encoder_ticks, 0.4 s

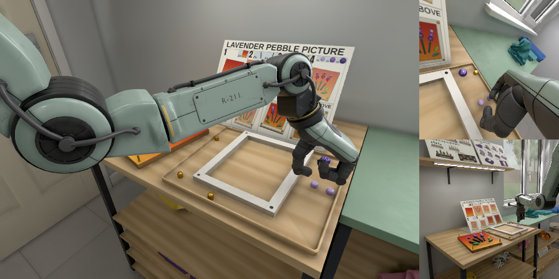R joints 40 21 75 -17 -72 37, 523 -427 42, -3 12 -99, 25 -96 -12, 10, tips 23 36 129, 23 77 130, 8 52 90, -13 48 80. Torso joints 716. Base. Camera 50 -395 416, 77 37 -52, 40 -91 -6
2509,2291,2899,1850,1233,2465,10,23,36,129,23,77,130,8,52,90,-13,48,80,716,0,0,2048

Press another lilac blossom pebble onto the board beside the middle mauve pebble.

2511,2291,2881,1846,1253,2470,10,23,36,129,23,77,131,8,52,90,-13,48,80,716,0,0,2048
